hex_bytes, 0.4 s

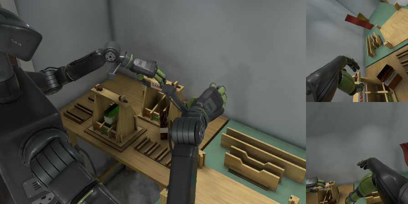R 106 581 786, -17 55 82, 85 -35 40, 96, tips 15 -12 123, 21 106 124, 4 106 125, -13 107 122, -28 104 102. L -23 767 1135, 35 90 25, -91 25 34, 44, tips 15 -18 125, 24 -76 126, 7 -77 125, -10 -41 66, -21 -39 60. Base. Camera 1027, -2 60 80, 100 4 0

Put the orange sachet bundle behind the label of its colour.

8067FF80680080080000080080080080080080080080080080080080080080080042BAA47928976969B88B0800800800800800800800800800800800800800800800800800800
